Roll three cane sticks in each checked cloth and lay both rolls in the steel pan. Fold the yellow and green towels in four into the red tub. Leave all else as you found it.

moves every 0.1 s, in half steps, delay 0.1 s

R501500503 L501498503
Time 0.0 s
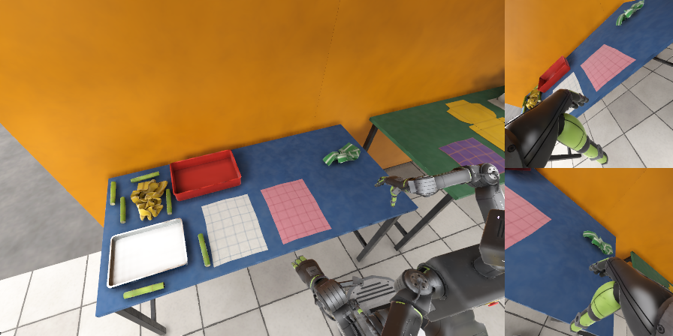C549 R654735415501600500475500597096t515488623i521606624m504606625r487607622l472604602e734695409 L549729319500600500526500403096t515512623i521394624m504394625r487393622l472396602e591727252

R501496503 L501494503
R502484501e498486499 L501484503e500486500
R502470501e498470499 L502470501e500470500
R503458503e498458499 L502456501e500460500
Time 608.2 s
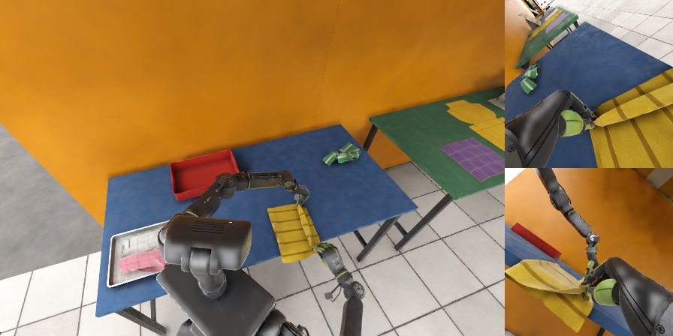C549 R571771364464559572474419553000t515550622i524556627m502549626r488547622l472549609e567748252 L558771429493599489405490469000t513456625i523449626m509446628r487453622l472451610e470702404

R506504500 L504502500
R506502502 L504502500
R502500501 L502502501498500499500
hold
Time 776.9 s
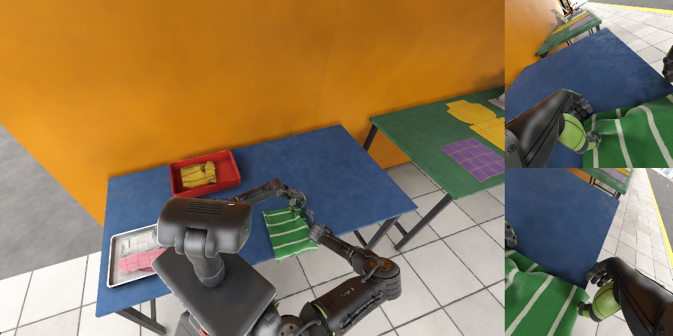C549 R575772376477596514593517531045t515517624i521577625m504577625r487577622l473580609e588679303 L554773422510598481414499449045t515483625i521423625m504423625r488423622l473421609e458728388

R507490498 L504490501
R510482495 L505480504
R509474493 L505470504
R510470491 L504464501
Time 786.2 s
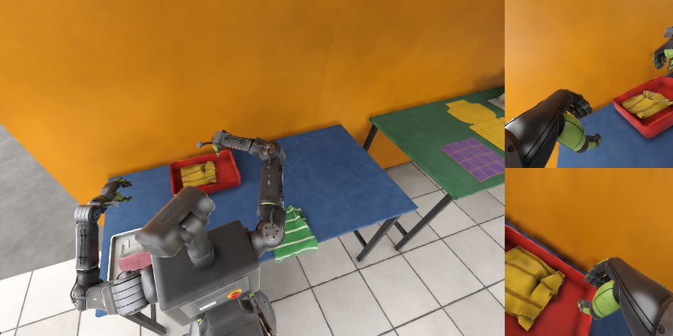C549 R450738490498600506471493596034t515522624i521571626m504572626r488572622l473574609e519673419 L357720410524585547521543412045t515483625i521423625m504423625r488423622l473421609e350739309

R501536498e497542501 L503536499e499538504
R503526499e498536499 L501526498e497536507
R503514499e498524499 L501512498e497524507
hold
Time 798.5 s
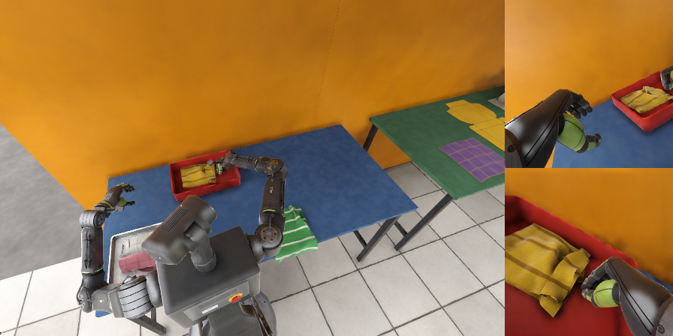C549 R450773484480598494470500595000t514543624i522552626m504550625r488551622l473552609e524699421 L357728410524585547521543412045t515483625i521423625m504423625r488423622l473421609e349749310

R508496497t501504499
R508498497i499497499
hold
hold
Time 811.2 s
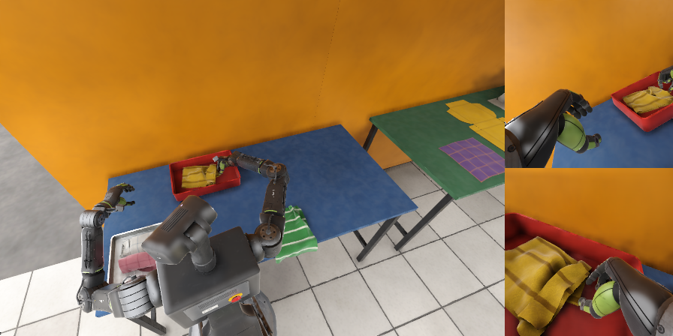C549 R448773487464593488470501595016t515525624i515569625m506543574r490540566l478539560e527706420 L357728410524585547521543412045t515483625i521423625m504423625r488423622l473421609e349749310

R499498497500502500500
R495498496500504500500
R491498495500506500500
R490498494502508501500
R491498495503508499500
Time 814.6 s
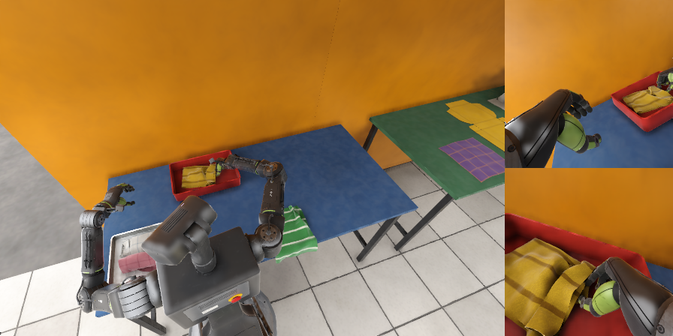C549 R445775486464593492478500597011t516528624i515565625m506543574r490540566l478539560e523705421 L357728410524585547521543412045t515483625i521423625m504423625r488423622l473421609e349749310

R503504497t499505500i500495500
Rt498505500i500495500
Rt498505500i500495500
R503506497t499506500i501495500
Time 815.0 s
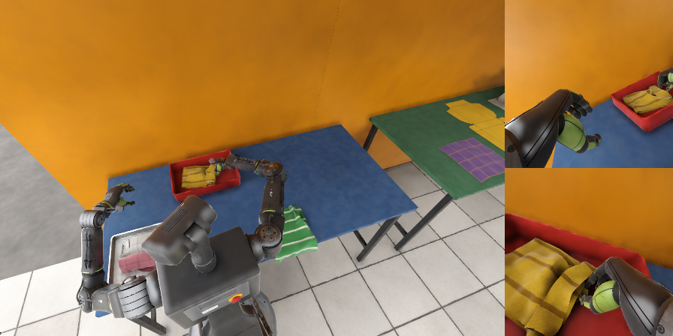C549 R445775486463593492478500597003t516533625i516559626m506543574r490540566l478539560e524705421 L357728410524585547521543412045t515483625i521423625m504423625r488423622l473421609e349749310

Rt499506499i501495500
R503506499t499507499i501494500
Rt498506499i500494499
Rt498505500i500494499
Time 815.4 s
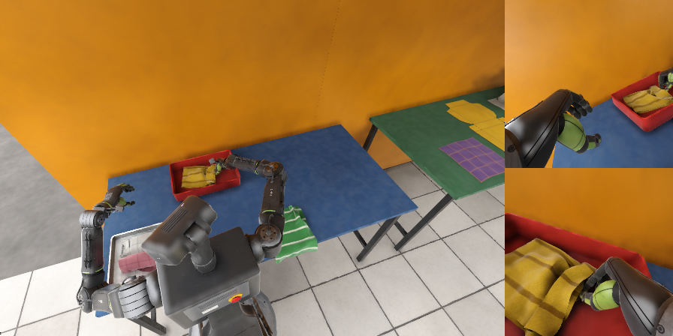C549 R445775486463593492478500597000t517538625i517554626m506543574r490540566l478539560e524705421 L357728410524585547521543412045t515483625i521423625m504423625r488423622l473421609e349749310

Ri501494498
Rt499510497i502489497m500500499r500500499l500500499
Rt500518493i503481493m500500497r500500497l501500497
Rt501524489i505475489
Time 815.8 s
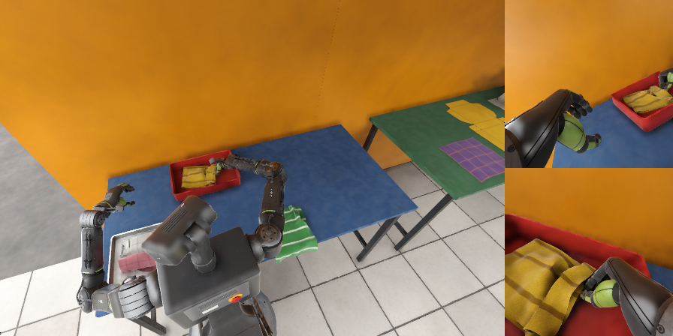C549 R445775486463593492478500597000t517539625i517554626m506543574r490540565l478539559e524705421 L357728410524585547521543412045t515483625i521423625m504423625r488423622l473421609e349749310

Rm500500497r500500497
Rm500500497r500500497l501501497
Ri503476489m500500497
R505506498m500500497r500500497
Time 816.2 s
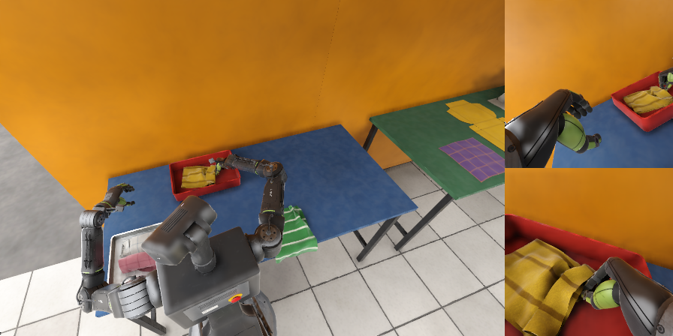C549 R444775486463593492478500597000t514539625i516552626m506543570r490540561l479540556e523705421 L357728410524585547521543412045t515483625i521423625m504423625r488423622l473421609e349749310

Rm500500497r500500497l500500498
Rm500500497l500500498
Rm500500497r500501497l500500498
Rm500500497l500501498
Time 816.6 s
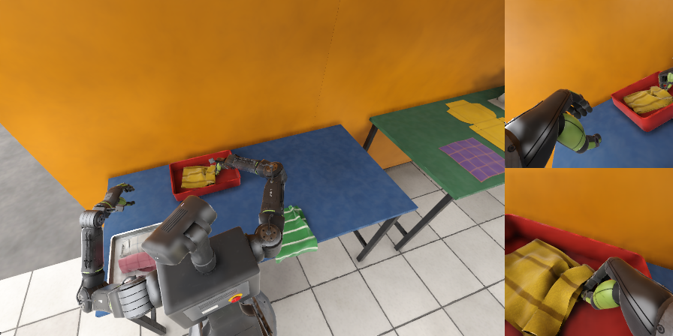C549 R445775486463593492478500597000t515539625i517552626m506543565r490540558l479540553e524705421 L357728410524585547521543412045t515483625i521423625m504423625r488423622l473421609e349749310

Rm500501498
Rr499501499
Rm500501499r499502499l500501499
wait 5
R503498497
R505498498
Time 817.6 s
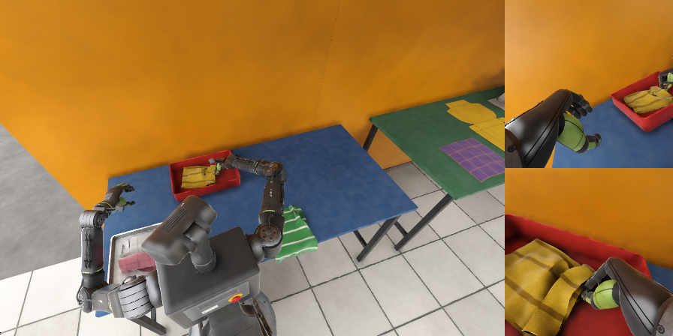C549 R445775486463593492478500597000t515539625i517552626m506545563r490542556l478542551e524705421 L357728410524585547521543412045t515483625i521423625m504423625r488423622l473421609e349749310

R507494498
R507488498t502518494i502483493
R504482500t501512496i501488496
R503480499
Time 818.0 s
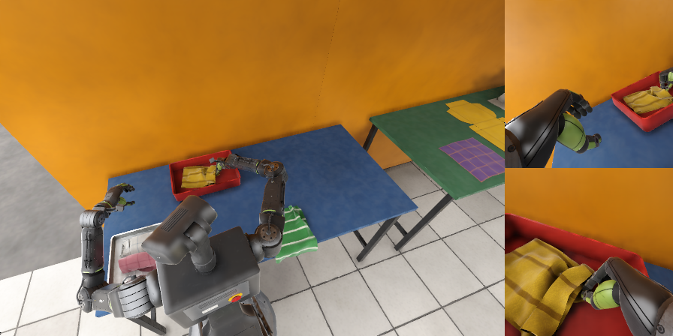C549 R446774486464593492478500598000t515539625i518552626m506545563r490542556l478542551e525704421 L357728410524585547521543412045t515483625i521423625m504423625r488423622l473421609e349749310

R503482499
R504484500
R504484500
R503486499
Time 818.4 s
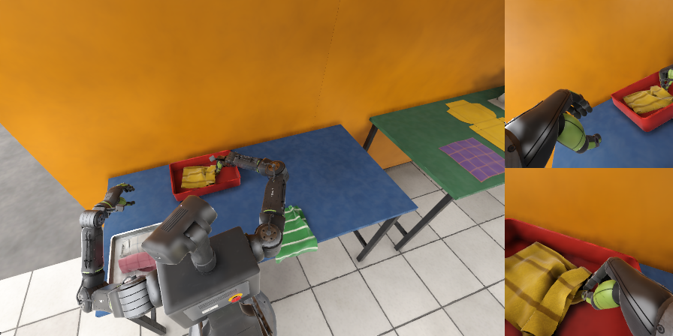C549 R446771487464593492478500597000t513539625i516552626m506545563r490542556l478542551e526702421 L357728410524585547521543412045t515483625i521423625m504423625r488423622l473421609e349749310

R501488498
R503492499
R503494499
hold
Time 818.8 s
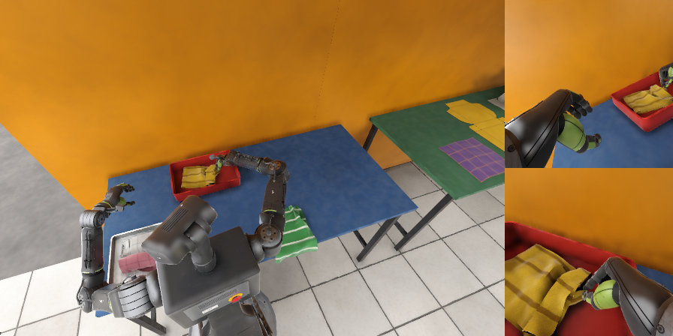C549 R447768487464593492478500597000t513539625i516552626m506545563r490542556l478542551e526702421 L357728410524585547521543412045t515483625i521423625m504423625r488423622l473421609e349749310

hold
hold
R501496498
R500492500
R499488504
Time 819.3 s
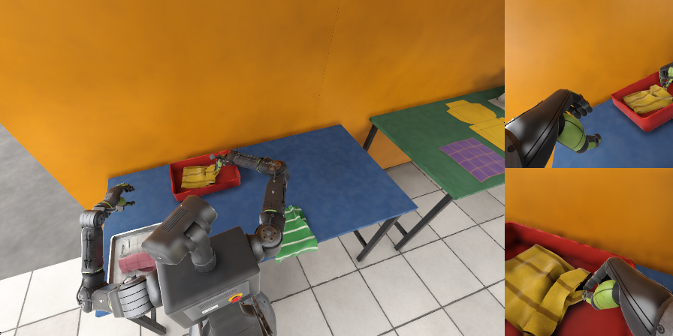C549 R446768487464593492478500597000t513539625i516552626m506545563r490542556l478542551e526701421 L357728410524585547521543412045t515483625i521423625m504423625r488423622l473421609e349749310

R498488506
R500488506
R499488508
R498492510
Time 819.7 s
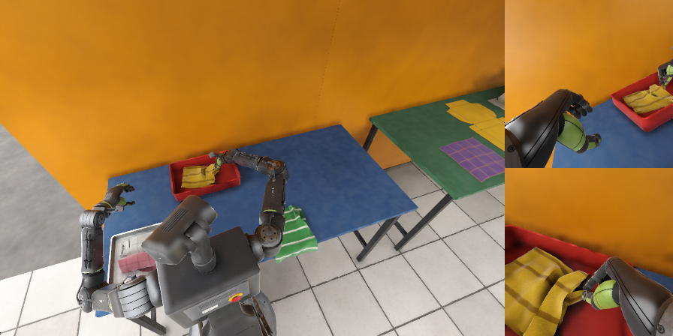C549 R446766489464593492478500597000t513539625i516552626m506545563r490542556l478542551e525701421 L357728410524585547521543412045t515483625i521423625m504423625r488423622l473421609e349749310

R496496509
R496498511
R496498511
R496500511
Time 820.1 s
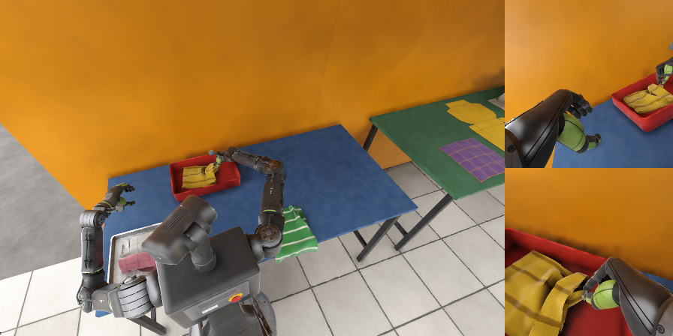C549 R445765491464593492478500597000t513539625i516552626m506545563r490542556l478542551e523702421 L357728410524585547521543412045t515483625i521423625m504423625r488423622l473421609e349749310

R496500509
R495500507
R497500507
R498502506
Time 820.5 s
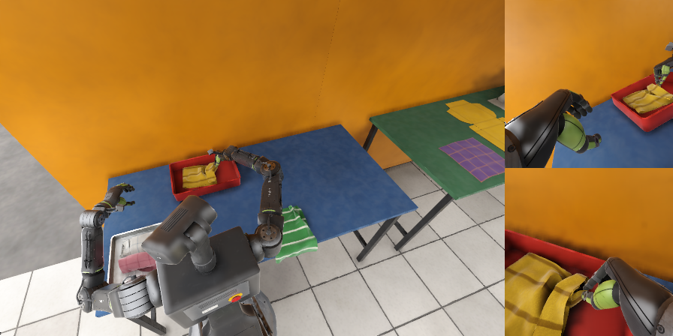C549 R444766494464593492478500597000t513539625i516552626m506545563r490542556l478542551e520703422 L357728410524585547521543412045t515483625i521423625m504423625r488423622l473421609e349749310

R499500502
hold
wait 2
R503498499 Lt506497500i501495500m500499500
Lt532481497i502477498m500486503r499494500l500499500
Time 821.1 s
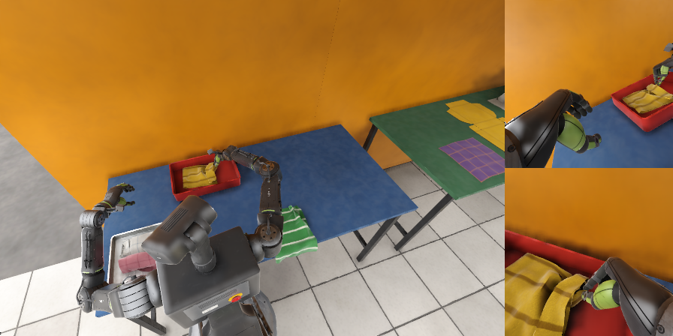C549 R443766494464593492478500597000t513539625i516552626m506545563r490542556l478542551e519704422 L357728410524585547521543412045t515483625i521423625m504423625r488423622l473421609e349749310

Lt550459484i503454489m500460500r499482501l497491499
Lt547440467i504447479m501440488r496451490l493478494
Lt518433455i504459478m501442477r496447483l490466484
Lt491448463i502480485m501466480r497459481l491468480
